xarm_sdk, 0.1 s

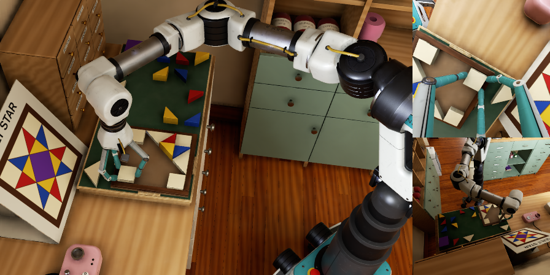R 515 -515 60, 0 0 -100, 70 -72 0, 43, tips 0 -44 200, 17 9 199, -17 9 200. Base. Camera 855 156 1165, -43 -44 -79, -77 63 6
arm.set_servo_cartesian([514.7, -514.8, 59.5, -179.8, 0.1, 44.2])
arm.set_gripper_position(207)
arm.move_thumb(0.0, -44.5, 199.9)
arm.move_index(17.2, 8.9, 199.4)
arm.move_middle(-17.1, 9.1, 199.7)
base.move(0.0, 0.0, 0.0)

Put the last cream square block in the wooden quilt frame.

arm.set_servo_cartesian([517.9, -515.4, 57.9, -179.8, 0.1, 44.2])
arm.set_gripper_position(135)
arm.move_thumb(0.0, -38.3, 198.8)
arm.move_index(15.4, 5.6, 198.5)
arm.move_middle(-14.6, 5.0, 198.7)
base.move(-0.1, 0.2, 0.0)
